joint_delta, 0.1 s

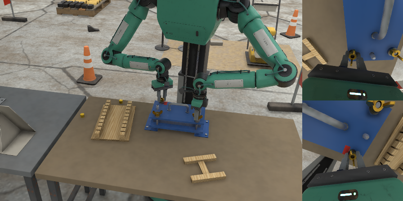R joints 20 28 -76 124 27 -100 33, 270 -60 970, 0 0 -100, 75 -66 0, 23. L joints 47 47 -94 122 45 -78 -7, 349 175 971, 0 0 -100, -100 -3 0, 23. Torso joints 910. Base. Camera 1626 506 1879, -77 -36 -53, -43 90 1

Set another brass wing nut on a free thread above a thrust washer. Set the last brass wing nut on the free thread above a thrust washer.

R500500500500501499500537 L500500500500501500500537 B500500500
